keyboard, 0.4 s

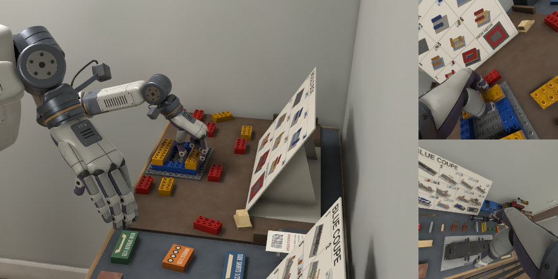R -151 518 795, 0 100 0, 77 0 -63, 96, tips 15 -12 123, 21 106 124, 4 106 125, -13 107 122, -28 104 102. L -26 829 1506, 2 100 -1, -98 2 21, 14, tips 15 -27 124, 16 -66 125, 6 -45 62, -10 -43 56, -22 -42 51. Base. Camera 1742, 1 45 89, 100 -2 0

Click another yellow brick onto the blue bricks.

L> r21 z8 thumb -3 34 9 index -4 -32 10 middle 0 1 2 ring 0 1 1
